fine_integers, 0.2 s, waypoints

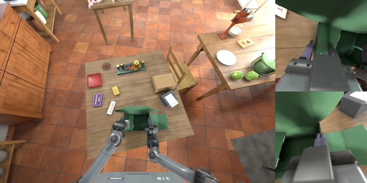R 310 -104 72, 86 2 -50, 2 -100 0, 2. L 293 102 95, 26 -8 -96, 0 -100 8, 51. Base. Head 0 69. Camera 216 0 986, 36 0 -93, 0 -100 0
31035,-10426,7169,-27120,-294,-15620,228,29263,10233,9462,30380,198,3981,5139,0,0,0,-12,11990

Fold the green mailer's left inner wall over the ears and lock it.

30880,-10366,6714,-27216,-390,-15442,394,29162,10049,7665,31077,196,4080,4839,3,-1,4,16,11994
